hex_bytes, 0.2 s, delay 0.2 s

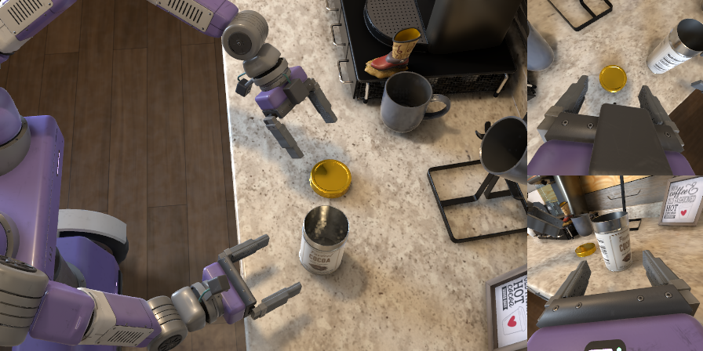R 26 1029 436, 85 14 51, 52 0 -85, 94. L 93 987 683, 55 70 -45, -64 0 -77, 94. Camera 1099, 0 86 51, 100 0 0

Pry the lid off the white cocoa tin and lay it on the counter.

8007FF7FF8008008000167FD7FF7FA800800800015
